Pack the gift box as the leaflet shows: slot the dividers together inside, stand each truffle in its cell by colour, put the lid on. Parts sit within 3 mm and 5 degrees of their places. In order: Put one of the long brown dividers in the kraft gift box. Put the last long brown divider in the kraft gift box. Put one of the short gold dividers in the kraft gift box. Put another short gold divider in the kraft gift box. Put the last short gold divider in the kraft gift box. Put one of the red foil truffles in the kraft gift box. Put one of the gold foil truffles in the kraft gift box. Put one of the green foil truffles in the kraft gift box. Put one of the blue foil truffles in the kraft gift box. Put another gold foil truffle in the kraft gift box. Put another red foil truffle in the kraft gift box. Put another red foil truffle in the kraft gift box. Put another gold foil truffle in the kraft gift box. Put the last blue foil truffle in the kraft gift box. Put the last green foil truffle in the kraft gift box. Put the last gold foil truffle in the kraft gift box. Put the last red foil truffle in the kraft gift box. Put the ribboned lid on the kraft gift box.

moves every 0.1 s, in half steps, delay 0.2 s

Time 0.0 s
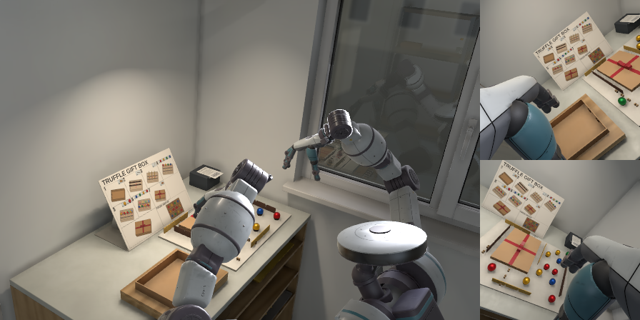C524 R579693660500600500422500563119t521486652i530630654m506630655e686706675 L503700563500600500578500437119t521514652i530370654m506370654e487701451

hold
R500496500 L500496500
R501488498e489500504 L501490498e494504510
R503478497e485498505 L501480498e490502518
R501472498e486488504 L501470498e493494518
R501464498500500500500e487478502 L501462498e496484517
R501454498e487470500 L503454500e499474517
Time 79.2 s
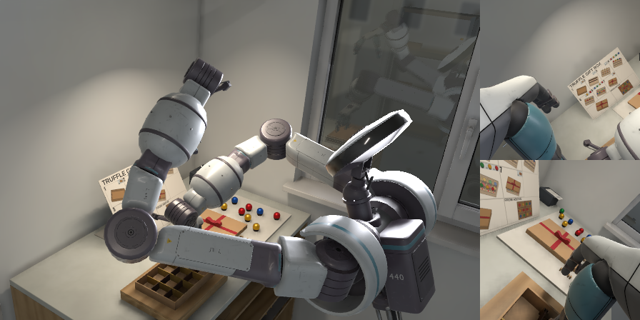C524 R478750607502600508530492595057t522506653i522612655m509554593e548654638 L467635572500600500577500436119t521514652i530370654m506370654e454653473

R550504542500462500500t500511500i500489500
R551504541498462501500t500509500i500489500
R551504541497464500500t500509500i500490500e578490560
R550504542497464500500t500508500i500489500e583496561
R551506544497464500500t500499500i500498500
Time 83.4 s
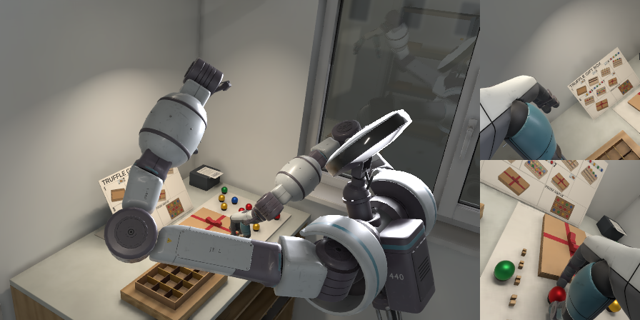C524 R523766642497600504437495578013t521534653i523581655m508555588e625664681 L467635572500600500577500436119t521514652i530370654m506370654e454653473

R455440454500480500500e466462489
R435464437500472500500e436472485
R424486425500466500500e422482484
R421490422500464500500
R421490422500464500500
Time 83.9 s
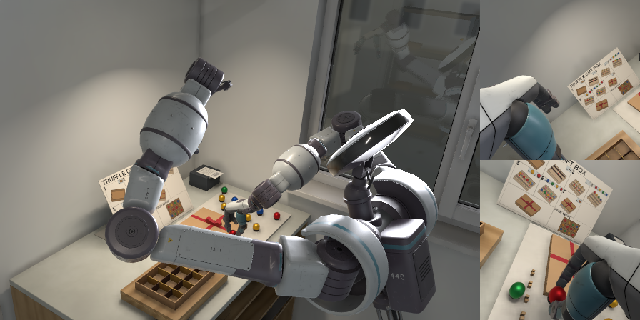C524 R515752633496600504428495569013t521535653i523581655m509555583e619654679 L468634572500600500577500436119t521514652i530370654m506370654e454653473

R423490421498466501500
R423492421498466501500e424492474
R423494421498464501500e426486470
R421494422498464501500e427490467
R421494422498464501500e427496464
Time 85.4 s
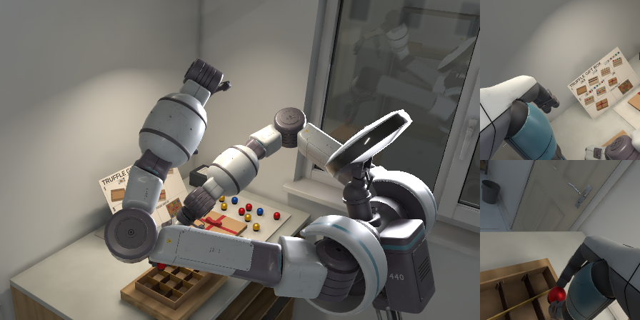C524 R453747573496600500401496484013t521535653i523581655m509555583e559646648 L467635572500600500577500437119t521514652i530370654m506370654e454653473

R486508486498500501500
hold
R498500501
hold
R500504500
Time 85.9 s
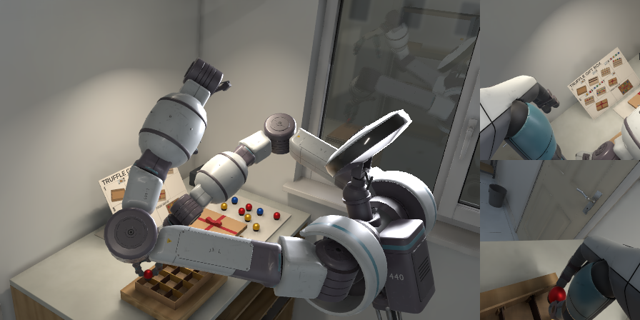C524 R445750565496600499402496480013t521535653i523581655m509555583e551649641 L467635572500600500577500436119t521514652i530370654m506370654e454653473

R500514503
R500526503501498502500
R498532504
R500530503
R500526503
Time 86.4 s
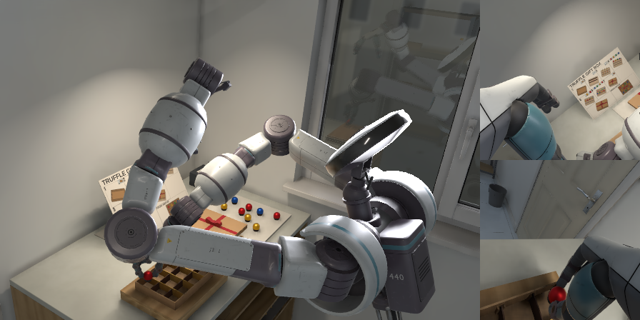C524 R445753566495600499402495480013t521535653i523581655m509555583e551652641 L467634572500600500577500436119t521514652i530370654m506370654e454653473

R500522500
R500512500
hold
R500500500
hold
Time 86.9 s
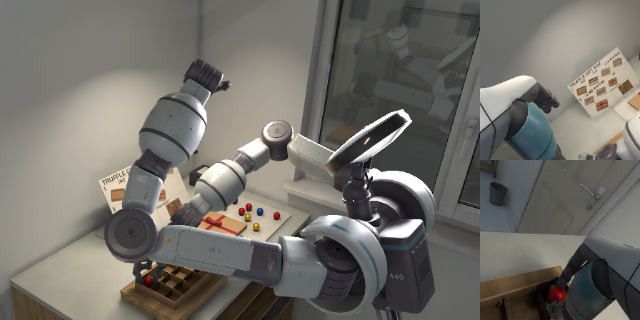C524 R445759566495600499402495480013t521535653i523581655m509555583e550657642 L467635572500600500577500436119t521514652i530370654m506370654e454653473

hold
Rt501504499i500496499
Rt500501500i500499500
Rt500499500i500501500
hold
Rt500499500i500501500
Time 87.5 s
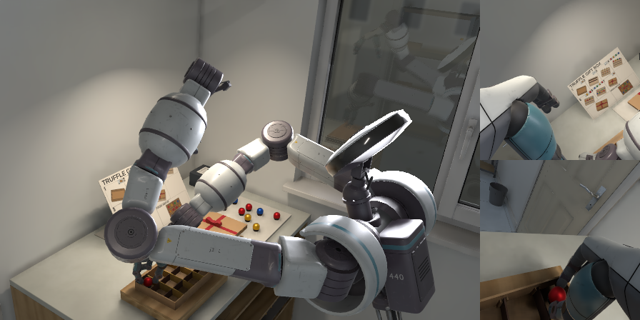C524 R445759566495600499402495480014t521534654i523581655m509555583e550657642 L467635572500600500577500436119t521514652i530370654m506370654e454653473

Rt500499500i500501500
hold
hold
Rt500498500i500502500
hold
Ri499502500
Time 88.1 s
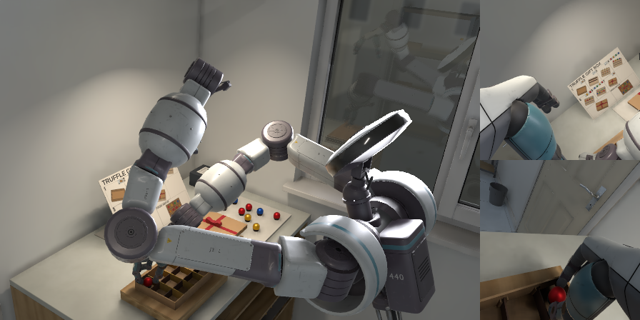C524 R445759566495600499402495480015t521533653i523582655m509555583e550657642 L467635572500600500577500436119t521514652i530370654m506370654e454653473

hold
Rt500498500
R500498500
R498496501i499503500
hold
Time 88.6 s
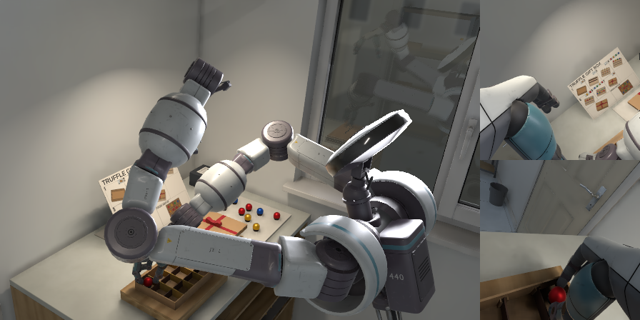C524 R445759566495600499402495479015t521533653i523582655m509555583e550657642 L467635572500600500577500436119t521514652i530370654m506370654e454653473

hold
Rt500500501
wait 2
Ri500504501
Rt500503499i499504501m500500507
Ri499502500m500500510
Rt501507499i500498500m500500507
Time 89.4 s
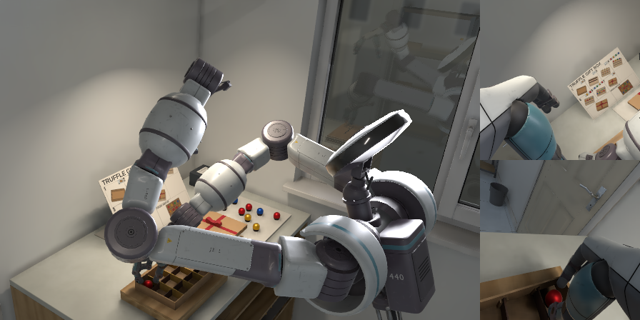C524 R445759566495600499402495479016t521532654i523582654m509555583e550656642 L467634572500600500577500436119t521514652i530370654m506370654e454653473

Ri500497499m500500499
Rt500505499
Rt500497500i500501500m500499500
Ri500501501m500500503
R502498499
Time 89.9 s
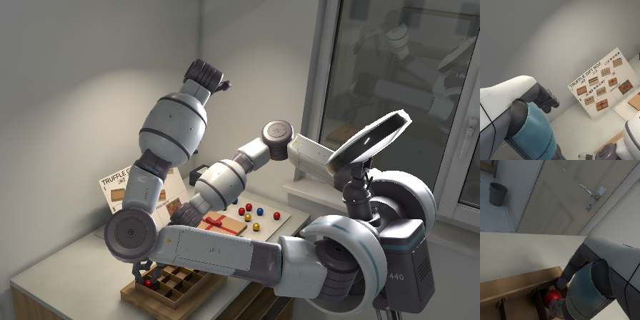C524 R445759566495600499402495480008t522539653i523580654m509554589e550656642 L467635572500600500577500436119t521514652i530370654m506370654e454653473

R501484502m500501502
R502466506500502500500
R511456530500504500500m500500501e523460515
R525460559502508499500
R534474586502512499500
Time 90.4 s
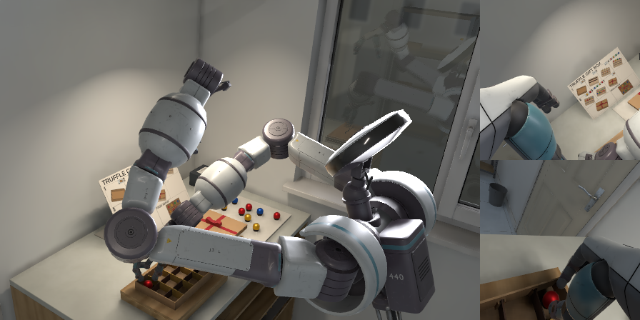C524 R445755567495600499402495480012t522535653i523581655m509555592e551654642 L467635572500600500577500436119t521514652i530370654m506370654e454653473

R538490598502514499500
R541502604502514499500
R541504604502514499500e562492548
R539504602503516497500e561492543
R541504601503516497500e561492540
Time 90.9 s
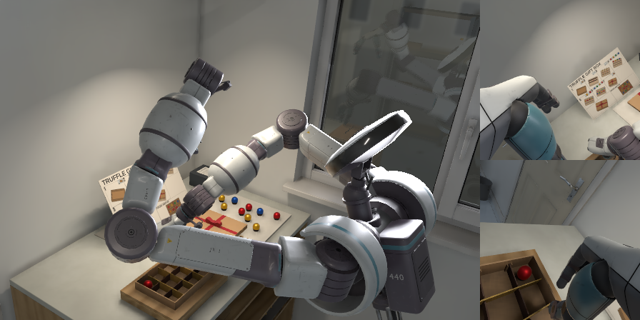C524 R454750588495600501401495490012t522535653i523581655m509554593e565649654 L467635572500600500577500436119t521514652i530370654m506370654e454653473

R541506601503514497500e563494539
R541504604504514499500e563494536
R541504604504514499500e565496535
R539504602502516499500e561496530
R539504602502516499500
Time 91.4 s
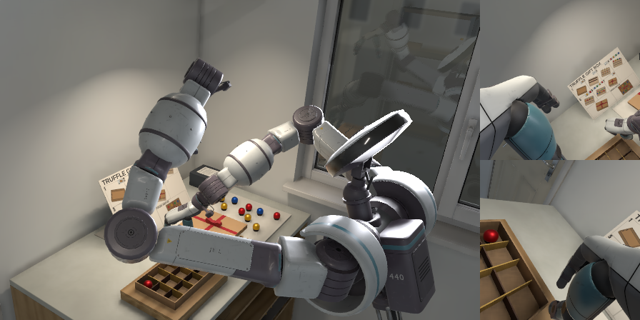C524 R465751614496600504400496503012t522535653i523581655m509554593e582647665 L467635572500600500577500436119t521514652i530370654m506370654e454653473

R539502602503514497500
R541504604503514497500
R541504604503516497500
R539504602503516500500e567530528
R539502602503514500500e564530525
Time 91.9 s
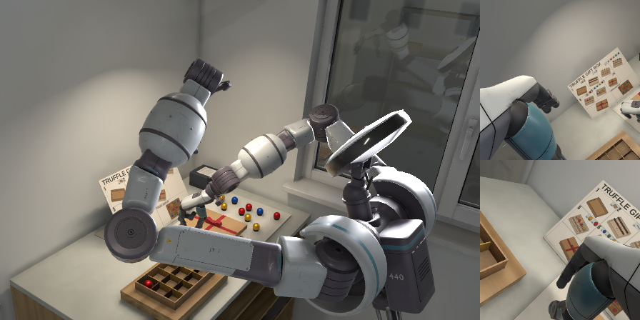C524 R476752641498600506401497516012t522535653i523581655m509554593e599647672 L467634572500600500577500436119t521514652i530370654m506370654e454653473

R542506602503514497500
R539502602504514499500
R541504601503514500500
R539504602502516499500e557532516
R541502604502516499500
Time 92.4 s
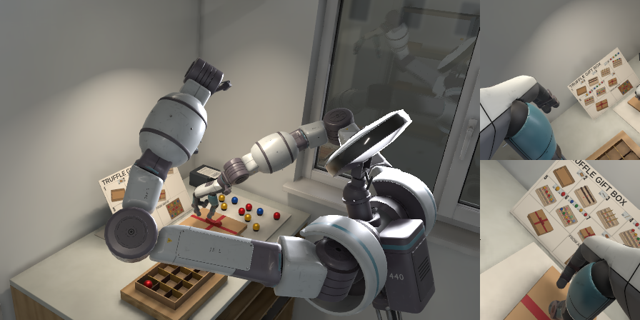C524 R487753668499600509404497529012t522535653i523581655m509554593e615652678 L467634572500600500577500436119t521514652i530370654m506370654e454653473

R541506604503514497500
R539504602504514499500
R540506599504514499500e531504503
R539510595503512500500e525504503
R535514590503508500500
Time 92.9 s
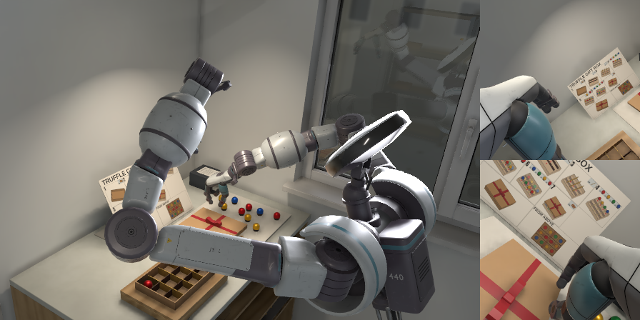C524 R498754695502599510409497542012t522535653i523581655m509554593e627657681 L467634572500600500577500436119t521514652i530370654m506370654e454653474

R528522570
R518514550
R509508526
hold
R501500502
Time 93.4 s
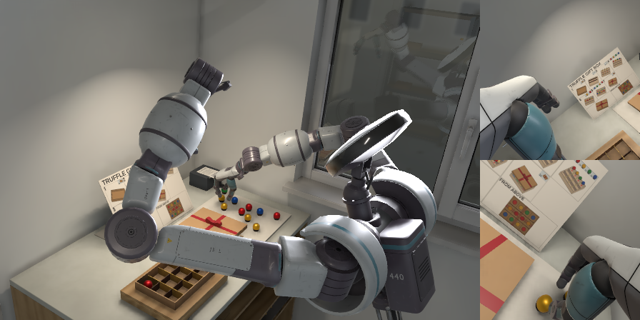C524 R506757715502599511412497547012t522535653i523581655m509554593e632660681 L467635572500600500577500436119t521514652i530370654m506370654e454653473

hold
R500500500t500498500i500502500
R498510494t500495500i499505500
R497522487t500494500i499506500
R497532487
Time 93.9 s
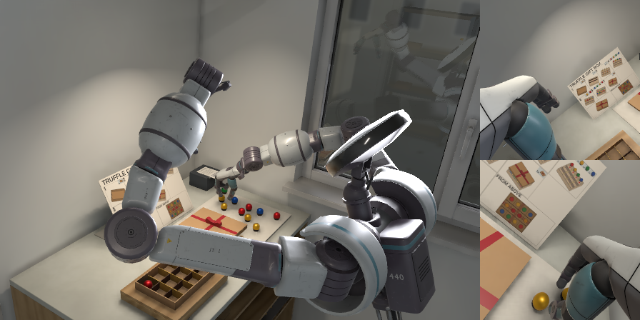C524 R507758716502599512412497547013t522535653i523581655m509554593e633660681 L467634572500600500577500436119t521514652i530370654m506370654e454653473

R498534491
R499532498
R500528500
R500518500
hold
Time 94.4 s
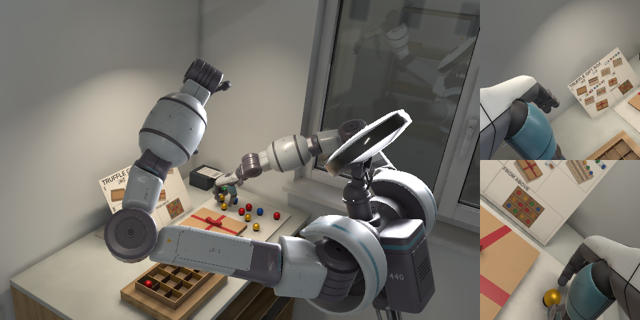C524 R506765714503599512412497547021t522529653i523587655m509554593e631664681 L467635572500600500577500436119t521514652i530370654m506370654e454653473

hold
hold
Ri500499500
Rt500504500i500496500
Ri500495500
Rt500504500i501495500
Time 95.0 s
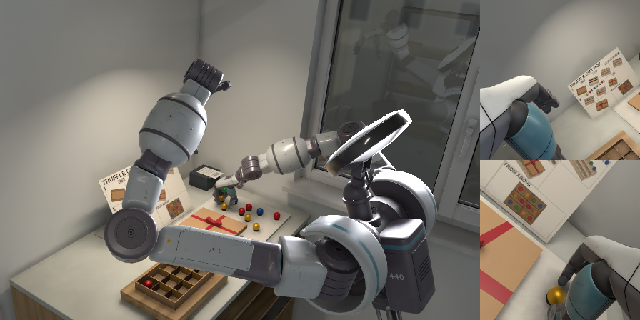C524 R506767714503599512412497547021t522529653i523587655m509554593e630665681 L467634572500600500577500436119t521514652i530370654m506370654e454653473

Rt500503500i501495500
Rt500503500i501495500
Rt500499500i500499500
Rt500503499i500496499m500500498
Rm500499496
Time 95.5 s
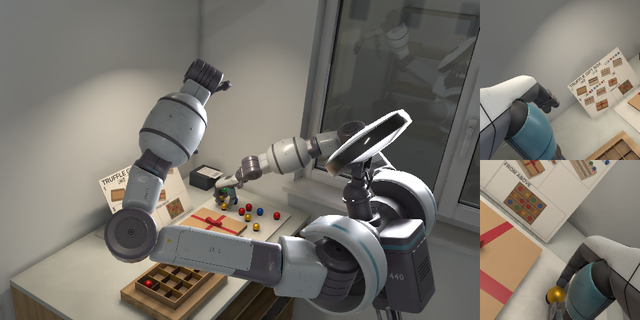C524 R506767714503599512412497547014t522533653i523581655m509554593e630665682 L467635572500600500577500436119t521514652i530370654m506370654e454653473

Rt500506499i500495499
Rm500500496
R500484500m500500496e497488500
R499462498m500500496e504478499
R494438489m500500497e506466498
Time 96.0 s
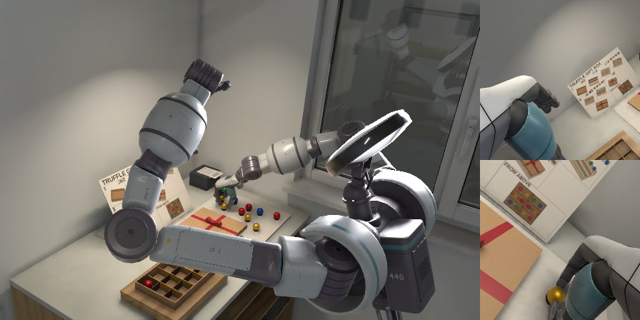C524 R506767714503599512412497547013t521534653i523580655m509554588e630665682 L467635572500600500577500436119t521514652i530370654m506370654e454653473

R491426474500496500500
R481436446499490498500m500501498
R470458419499486498500
R462482399499484498500
R458492395500482500500e468486495
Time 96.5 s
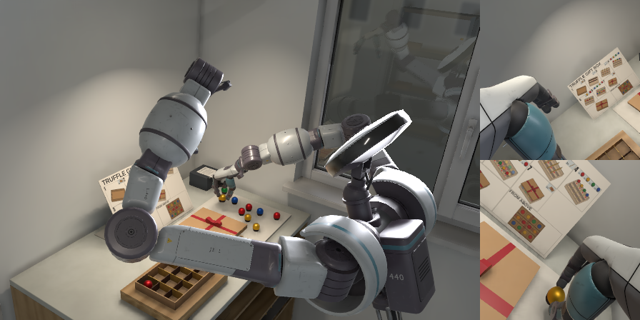C524 R503752706502599512410497543013t521534653i523580655m509555584e632657681 L467634572500600500577500436119t521514652i530370654m506370654e454653473

R460496394500482500500
R461494395500482500500
R461494395499482498500
R461494395497482500500e454488491
R460496394498482501500
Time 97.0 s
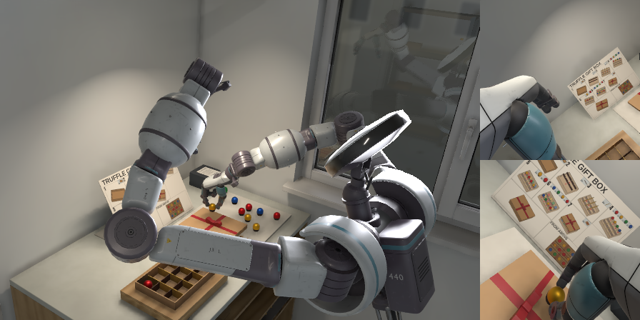C524 R492750679500599513404497528013t521534653i523580655m509555583e624655680 L467635572500600500577500436119t521514652i530370654m506370654e454653473

R461496395500482500500
R462496394499482498500
R461494395498482501500e443492484
R461496395498482501500e438492481
R461496395500482500500e435490478
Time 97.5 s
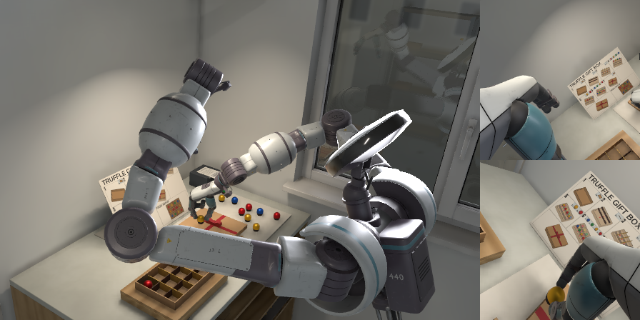C524 R482749651499599512401497513013t521534653i523580655m509555583e611653677 L467635572500600500577500436119t521514652i530370654m506370654e454653473

R461494392500482500500
R460494394500482500500
R462498394497482500500
R461494395498482501500e432496468
R461494395500482500500e433490465
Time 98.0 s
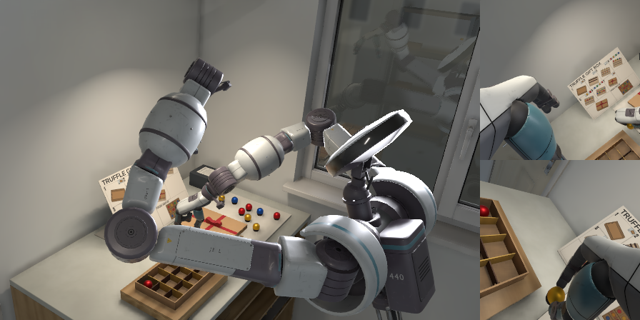C524 R471748624497599512400497496013t521534653i523580655m509555583e594651671 L467635572500600500577500436119t521514652i530370654m506370654e454653473

R461494395500482500500e427494459
R461496395500484500500e429500457
R459496396498484501500e433500456
R463506401498486501500
R467514408498490501500
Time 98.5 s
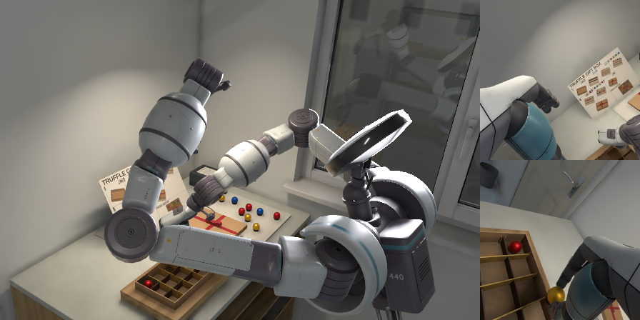C524 R460746597495599511402497481013t521534653i523580655m509555583e576650662 L467634572500600500577500436119t521514652i530370654m506370654e454653473

R473520426
R480516450
R490512475
hold
hold
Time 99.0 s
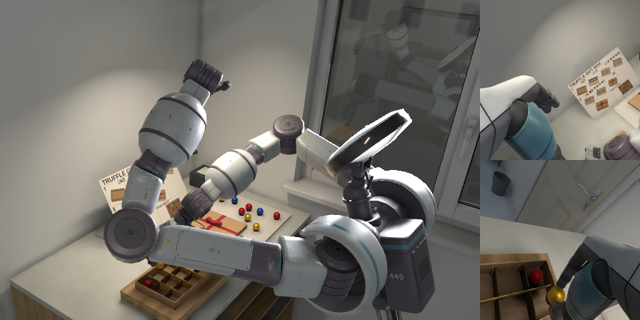C524 R453750577495599510403497475013t521534653i523580655m509555583e561654651 L467635572500600500577500436119t521514652i530370654m506370654e454653473

R501498502500498500500
hold
hold
R497514500
R494528499
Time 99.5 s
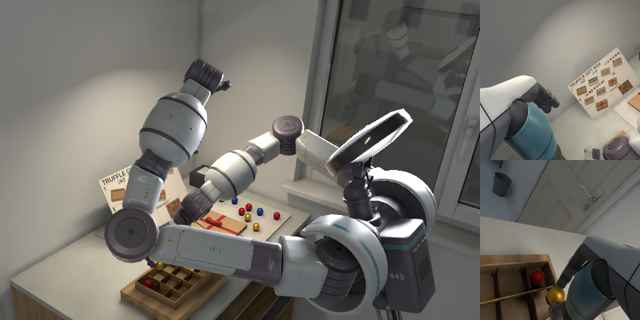C524 R453750577494599510403497474013t521534653i523580655m509555583e560654651 L467634572500600500577500436119t521514652i530370654m506370654e454653473

R494534499
R497532500501500502500t502504500
R500528500
R502522499
R500512500
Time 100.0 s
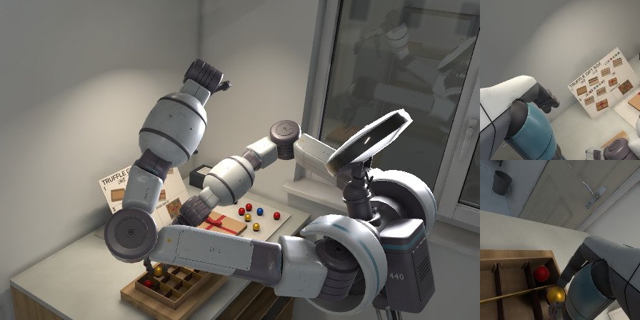C524 R452757577494599511403497475013t522534653i523580655m509555583e559659650 L467635572500600500577500436119t521514652i530370654m506370654e454653473

hold
Rt500505499
hold
Rt500503499i501497499
Rt500501500i500499500
